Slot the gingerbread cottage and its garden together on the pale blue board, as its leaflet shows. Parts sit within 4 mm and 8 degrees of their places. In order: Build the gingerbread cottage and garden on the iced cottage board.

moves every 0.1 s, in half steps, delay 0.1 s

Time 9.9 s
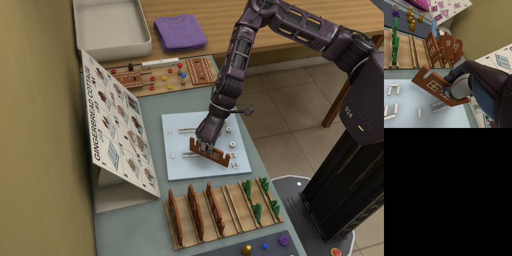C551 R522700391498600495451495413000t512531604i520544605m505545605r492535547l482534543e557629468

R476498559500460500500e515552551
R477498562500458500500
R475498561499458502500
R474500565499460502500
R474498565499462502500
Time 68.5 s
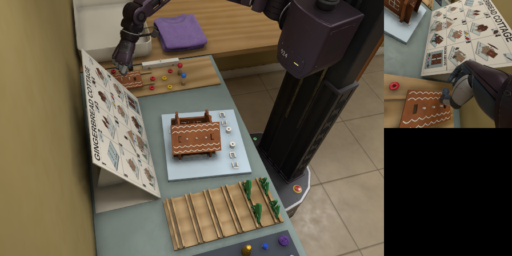C551 R450697469490599510469507405008t514525591i515554591m505536562r491534555l482533550e509637529

R465554543487526489500
R474556535488522491500
R486548520491516495500
R495536509497510497500
R502518501
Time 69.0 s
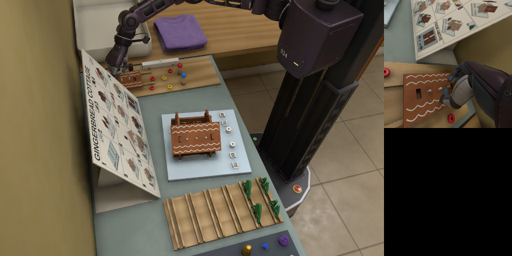C551 R442710478500600501452501413008t514525591i515554591m505536562r491534555l482533550e508648529

R503504499
hold
hold
R501514496497500501500
R500528496
R501528496
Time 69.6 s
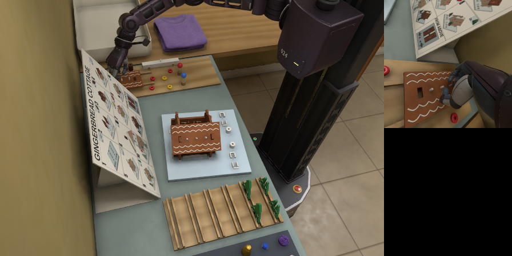C551 R442713478500600500451500413008t514525591i515554591m505536562r491534555l482533550e508650528

R503518499
hold
hold
R503498499
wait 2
R502498501t500504500i500495500
R502500501500498500500
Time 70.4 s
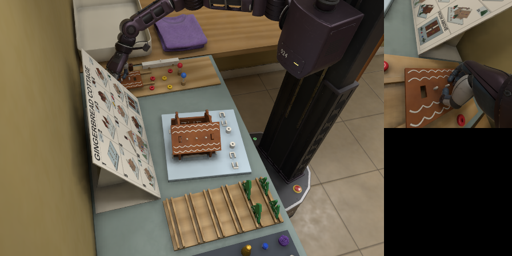C551 R442718478500600500451500413008t514525591i515554591m505536562r491534555l482533550e508653527

Ri501495500
Rt500502500i501495500
Ri501495500
Rt500503500i500495500
Rt500504500i500496500
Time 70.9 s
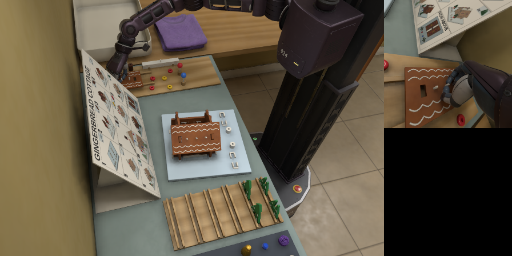C551 R442718478500600500452500413000t515529591i516546592m505536562r491534555l482533550e508653526

Rt500499500i500499500
Rt500502498i500498498l500500499
Rt501504497i501496497m500500497r500500497l500500498
Rl501500498
Rm500500497l501500498
R503498499m500500497r500500498l501500498
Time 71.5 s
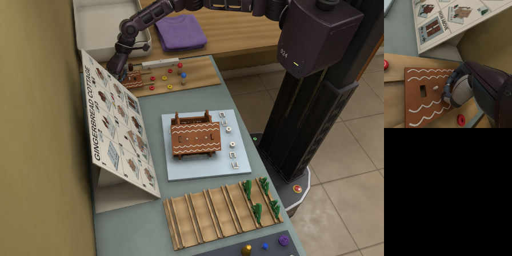C551 R442718478500600500452500413000t515530590i516544591m505536560r491534553l482533548e508653526

R503496499r500500498
R503484499m500500497r500500498l500500498
R504468500
R509448499498502499500r500501498l500501498
R520434497494502498500m500501499
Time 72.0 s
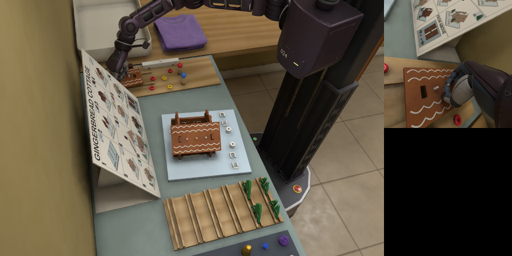C551 R442714478500600500451500413000t515530590i516544591m505536555r492534550l482533545e508652527

R547428490490502498500
R575434483485502499500
R592444476480502497500e535470573
R597454468476504495500e536476564
R598464460474504495500
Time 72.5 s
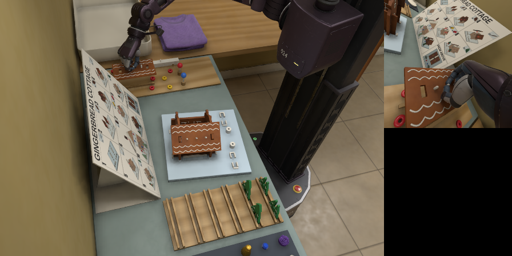C551 R458698473501599487449490414000t515531590i516544591m505537555r492535549l482534544e514643542

R597470451472504494500
R593476445470504493500
R589480437469506493500
R586486429471506491500
R584488422471504491500
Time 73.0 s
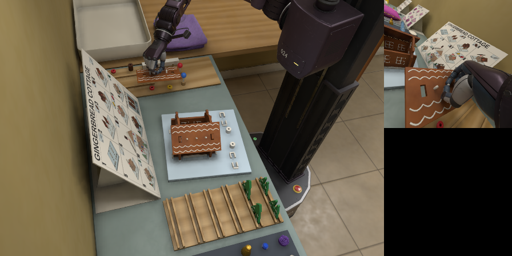C551 R481691459504593463444471422000t515531590i516544591m505537555r492535549l482534544e520641551

R579494418471502491500
R574498414472502494500
R567502416474504495500
R562504419479504494500
R552506430482504496500
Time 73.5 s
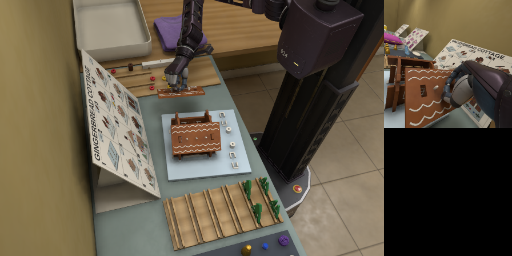C551 R500690437508581443440458432000t515531590i516544591m505537555r492535549l482534544e516653546

R543510441488502498500
R530514460492502499500
R520514473
R511508487
R504502495
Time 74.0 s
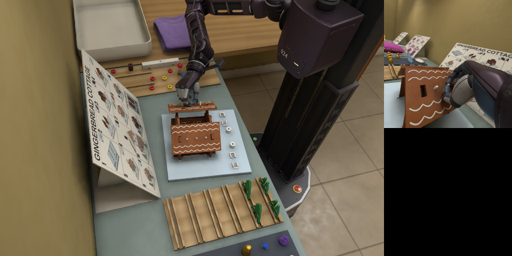C551 R509693425509576436438454436000t515531590i516544591m505537555r492535549l482534544e514666536

hold
hold
R503502499497500501500
R501502498493498502500
R501502496489498500500
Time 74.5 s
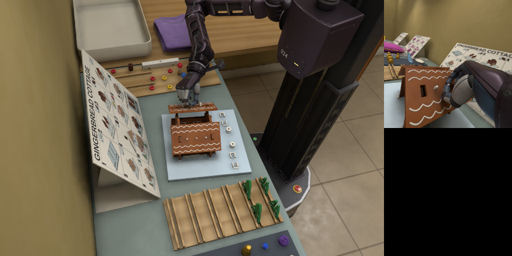C551 R509694425508576435438453437000t515531590i516544591m505537555r492535549l482534544e514667535

R501500496487498501500
R503502497489498502500
R503502499491500501500
hold
R501500498497500501500
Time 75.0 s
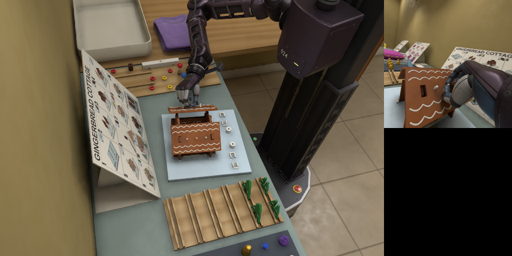C551 R509694425509569428440447441000t515531590i516544591m505537555r492535549l482534544e517673537

hold
hold
R503498499
R503498497
R504500495
R503504492
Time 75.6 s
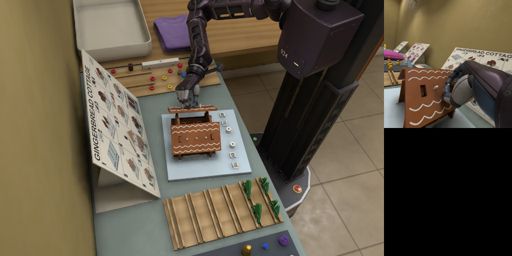C551 R509694424509569428440446441000t515531590i516544591m505537555r492535549l482534544e517674536

R503506492501500498500
R503506492
R503506492
R503508492
R503506492
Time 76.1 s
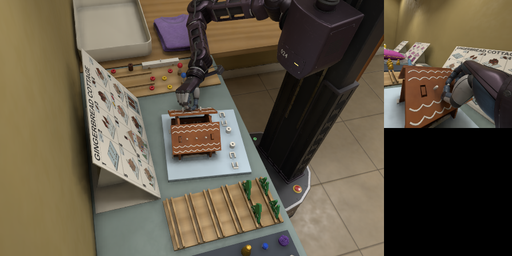C551 R509696422509569428439447441000t515531590i516544591m505537555r492535549l482534544e517675535

R502504494
R503502497
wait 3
Rt500502499i500498499
Rt500500501i500499500
Rt500498500i500502500
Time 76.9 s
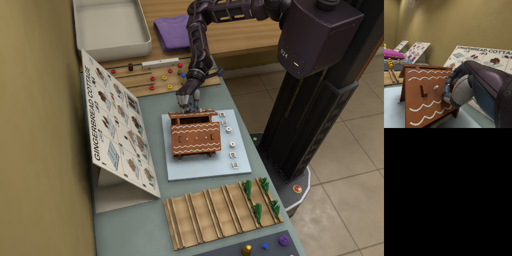C551 R509697422509569428439447441000t515530590i516544591m505537555r492535549l482534544e517676534

Rt500496500i500504500
Rt500493500i499509500m500500502r500500502l500500501
Rt500495500m500499504r500499504l500499503
Rt500498500m500499506
Rr500500504l500500502
R500494504t500500501m500500503r500500502l500500501
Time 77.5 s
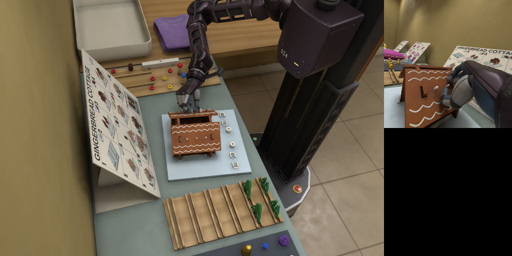C551 R509697422509569428439447441008t515524590i515553591m505536559r492534552l482533547e517676534

R499480515m500500502r500500502l500500501
R495472526504506495500l500500501
R487474534511516487500t500501500l500500501
R482486536515522482500
R479502533516524480500l501500501e495462513
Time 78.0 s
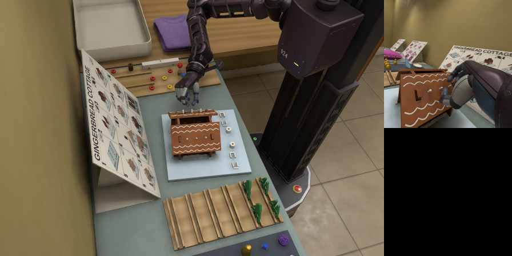C551 R507692427509571430434451443008t514524591i515554592m505536562r492534555l482534548e516671538

R480518527517524478500e496476505
R480526520518526481500
R486532516517526483500l500499501
R490532511514524484500
R493530508511518487500
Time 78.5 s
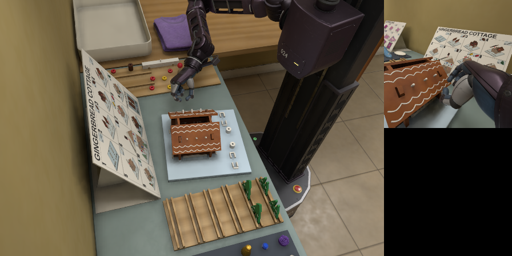C551 R502697434507579439415473454007t515525591i515554592m505536562r492534555l482533550e515666539

R495526507510514491500
R498518506506510496500
R499508502503504499500
hold
hold
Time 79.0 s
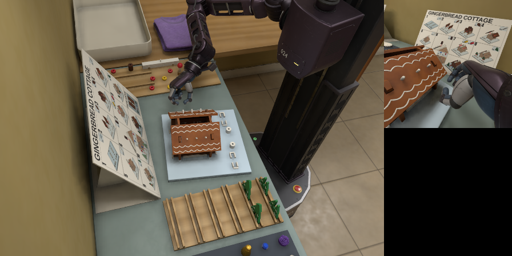C551 R500703436507582444409482463007t515525591i515554592m505536562r492534555l482533550e515668537

hold
R503496497
R503486499e498484499
R503472499e500470500
R503460499e500458500
R503452499e500454500
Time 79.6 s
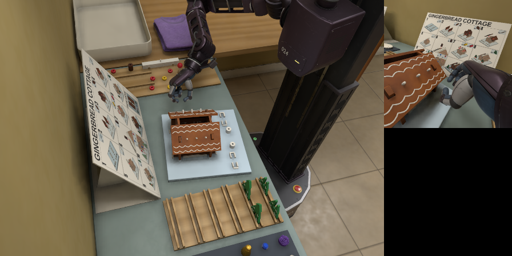C551 R500698436507583444409482463007t515525591i515554592m505536562r492534555l482533550e515663537

R503446499e499452502
R500450500e499454502
R501460498e500460500
R503462499e500460500
R503462499e502462501
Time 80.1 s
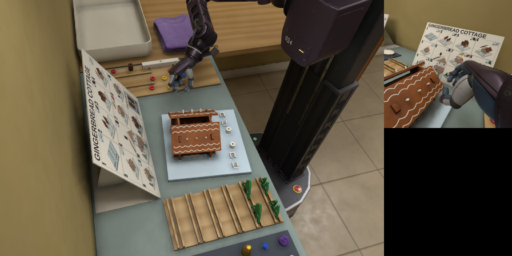C551 R500687436507583444409482462007t515525591i515554592m505536562r492534555l482533550e515653537

R503460499e501460503
R503458499e500458500
R503458499e500458500
R501460498e502460501
R501458498e502458501
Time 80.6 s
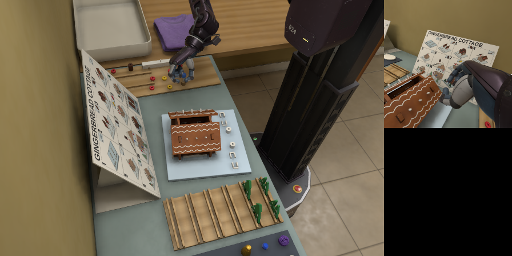C551 R500676436507583444409482462007t515525591i515554592m505536562r492534555l482533550e515643537

R503454499e499454502
R503458499e499458502
R503466499e502464501
R503478499e504472501
R503490499
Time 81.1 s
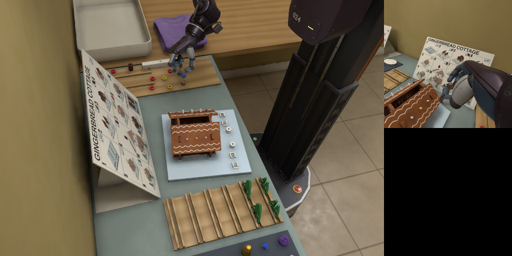C551 R500666436507583444409482462007t515525591i515554592m505536562r492534555l482533550e515631537

hold
hold
hold
hold
B500500498
B500500488
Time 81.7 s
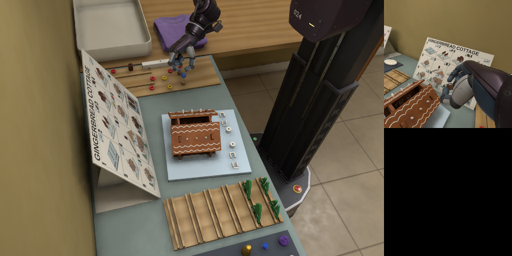C551 R500666436507583444409482462007t515525591i515554592m505536562r492534555l482533550e515630537

B500500471
B500501455
B500501444
B500501441
B500501445
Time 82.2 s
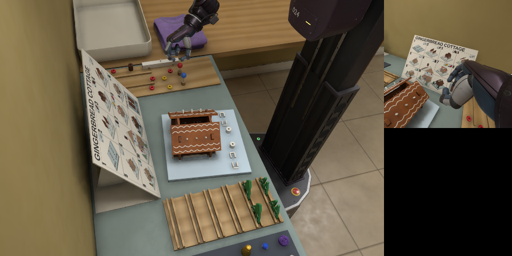C551 R496666451500583444405482474007t515525591i515554592m505536562r492534555l482533550e523630549

B500500457
B500500474
hold
hold
hold
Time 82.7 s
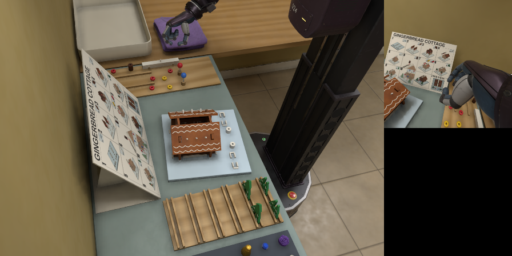C551 R493665467492582444403482487007t515525591i515554592m505536562r492534555l482533550e533630561

hold
hold
R498500512501506496500t499495500i499505500
R493504525505512491500t499490501i499509500
R486510538509522486500
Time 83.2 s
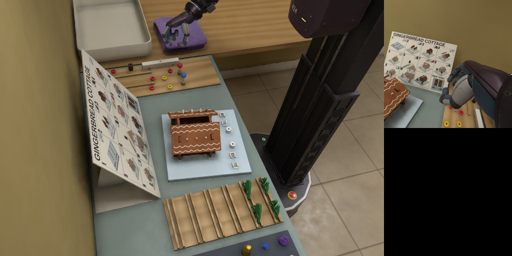C551 R493666467492583444402483488009t514524591i515555592m505536562r492534555l482533550e533630561

R483516545511528483500t500495500
R483520545511530481500t500499499
R484522543514532480500
R485522539513534481500
R486524538515534482500
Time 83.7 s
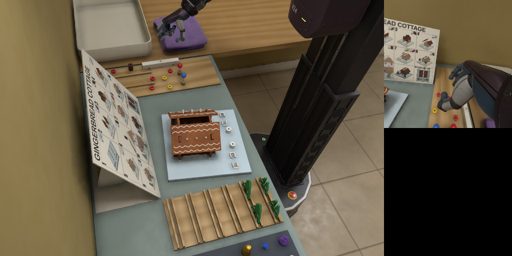C551 R489670479494589454401498511021t514516591i514563592m505536562r492534555l482533550e533628562

R487526536514534484500
R487526534514534484500e483490483
R488526532514536486500e479480482
R489526530514536486500e472462477
R490528526514536486500e466448470
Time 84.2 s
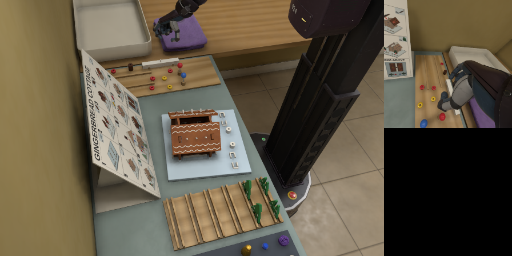C551 R485677489495594467410510542021t514516591i514563592m505536562r492534555l482533550e530627558

R490528528515536488500e465442463
R489528530517536489500e467448458
R491530529516536491500e470458455
R492532527514536490500e473472452
R490532526514536492500e477480453
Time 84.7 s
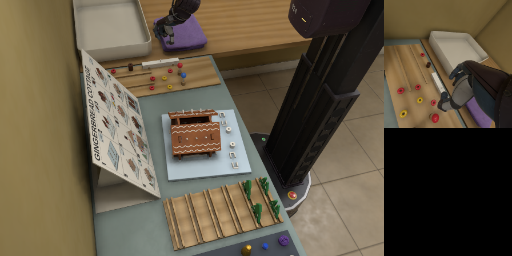C551 R482686498496598480429511570021t514516591i514563592m505536562r492534555l482533550e522614549

R491536524515538493500e478490449
R491540524517538495500e480500446
R492544521517538495500e482512444
R493548519514536497500e485522443
R497550514514532497500e490526445
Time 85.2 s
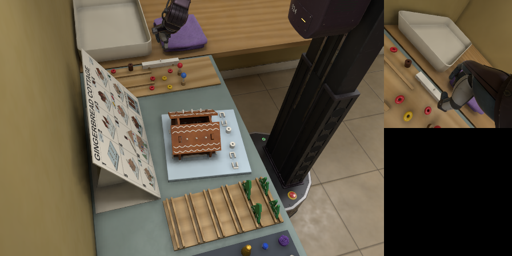C551 R479696505498600494457504590021t514516591i514563592m505536562r492534555l482533550e516613535

R499546508511526498500e493528449
R502540505509520499500e496526458
R502528501504512501500
R503514499502506501500
R503504499
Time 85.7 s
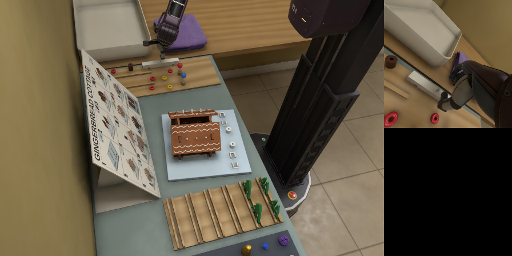C551 R478707508499600503478497598021t514516591i514563592m505536562r492534555l482533550e514620524

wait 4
R501498498
hold
R501498498
hold
hold
hold
Rt500498503i500503504m500500503
Rt500492510i501511511m499505519
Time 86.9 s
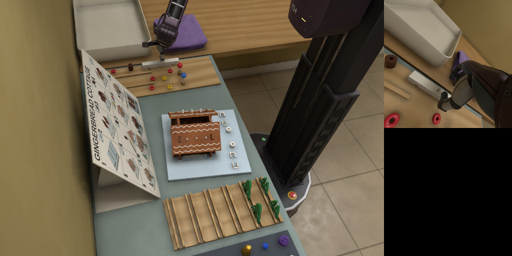C551 R478708508499600503479497598021t514516591i514563592m505536562r492534555l482533550e514621523

Rt502482513i503520512m498524537
Rt500477508i505520507m497544536
Rt500483503i505510502m500546521
Rt498492500i503503500m503528505
Rt499497500i502502500m502514500
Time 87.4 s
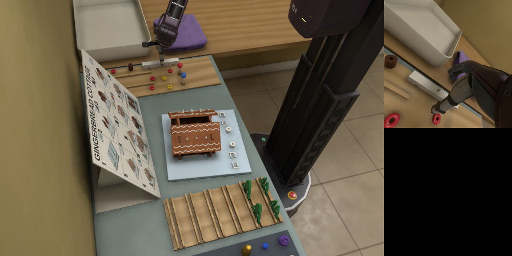C551 R478708508499600503479496598080t514491604i519587605m503581606r492534555l482533550e514621523

hold
R503500499t499505501i500494501m500493500
R503508499t499515501i500486501m500488500
R501518498501498503500t500515501i500488500m500488500
R501522498t500511500i500490500m500488500
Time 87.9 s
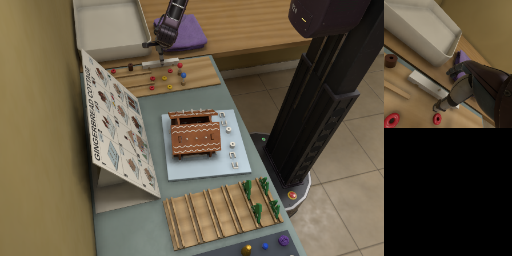C551 R478709508499600504479496598066t512500605i520578606m505579605r492534555l482533550e514621523

R503520499t500510500i500489500m500488500
R503518499t500510500i500489500m500488500
R503518497t500510499i500497499m500497499l500500499
R503514499t500502500i500497500m500496500l501500500
R503510499t500503500i500496500m500497500
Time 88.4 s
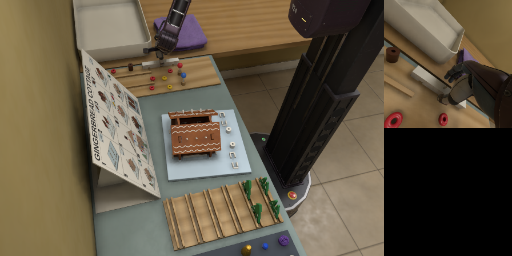C551 R478715508499600504478496597037t513516604i520565605m505565605r492534555l482533550e515626521

R503506499t501516497i499489499m500490498r500500498l500501499
Rt500506499i500497499m500497499r500501500l500501500
Rt500496500i500503500m501502500r500500501l500500501
hold
Rm500503501
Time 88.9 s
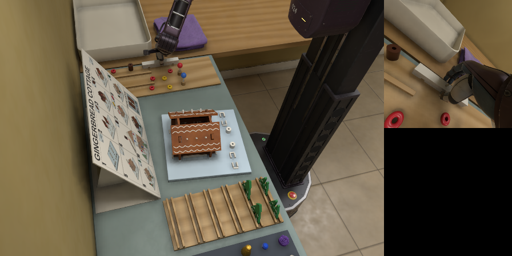C551 R478716508498600504478496597029t513520604i520561605m505561604r492534555l482533550e515627520

Rt500504501i500496501m500496501
Rt500505500i500496500
Rt500505500i500495500m500495500
Rt500505500i500494500m500495500
Rm500495500
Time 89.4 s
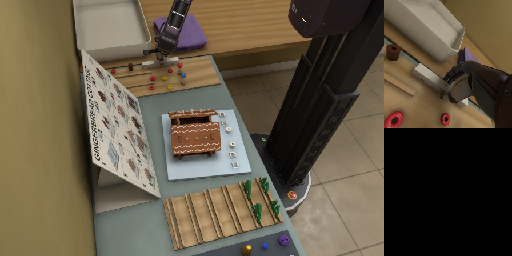C551 R478716508498600504478496597023t513522604i520558605m505557605r492534556l482533550e515627520

Rt500504500i500494500m500495500
Rt500500499i500494500m500499500
Rt500504499i500497499m500498499
Rt501512497i499496498m500495498r500500498l500500498
Rt502519494i499494497m499492496
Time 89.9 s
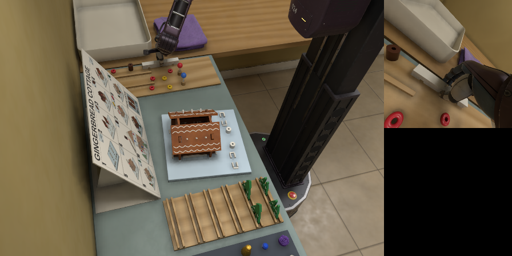C551 R478716508498600504478496597017t513523605i520552606m506554605r492534556l482533550e515627520

Rt502519493i499492497m499491496r500500497l501500498
Rt502518494i499491497l501500498
Rr500500498
Rr500500498l500500498
Rr500500498l500500498
R503494499
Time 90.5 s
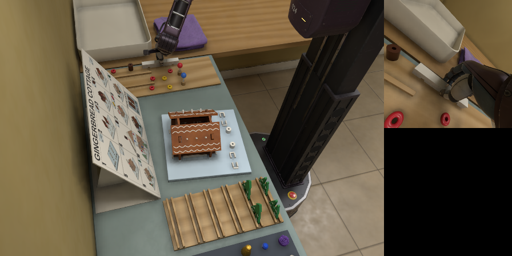C551 R478716508498600504478496597015t513525604i520553605m505553605r492534551l482533546e515627520

R503480499500496500500r500500498l500500498
R501462496500492500500e493466512
R505446491500480500500e492450521
R508438484499470497500t501517494r500501498l500501499e494446523
R511440476499464497500e496446518
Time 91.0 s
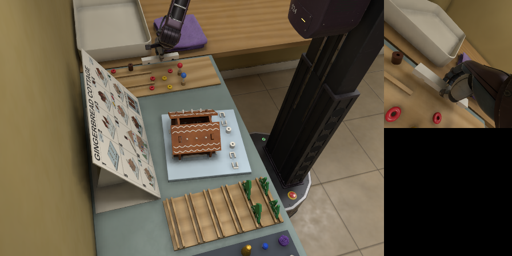C551 R478708507498600504468496595015t513526604i520553605m505553605r492534549l482533544e514621523

R512444468501462498500
R514452462501462498500
R515458459499460497500
R516464457499460497500i498490497r499501499l500501499
R516468457500462500500
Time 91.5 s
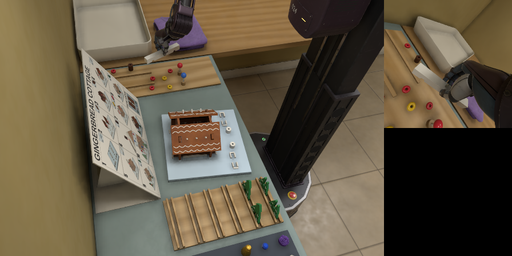C551 R481695498499600502437497578015t513526604i520553605m505553605r492534548l482534543e514608526

R517472455500462500500
R517474455499460497500e500476494
R517476455499460497500e501472492
R517480455498462499500
R518482458500462500500
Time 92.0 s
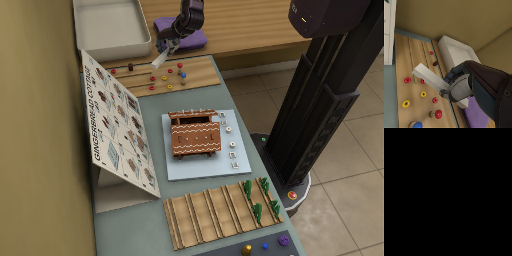C551 R485688486499600502414498551015t513526604i520553605m505553605r491535547l482535543e514602525

R516482457500462500500
R516484457498460499500
R517486455498460499500
R519486456498462499500
R517486455500462500500e500500506
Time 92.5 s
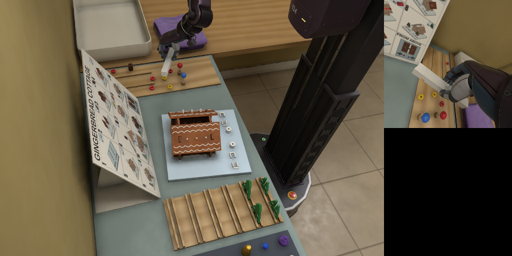C551 R489685475499600501402499518015t513526604i520553605m505553605r491535547l482535543e514598523

R517488455500460500500e500508513
R516490457498460499500e500518517
R516490457498462499500e501524522
R518490458498462499500e500518511
R519490456498460499500e500504500
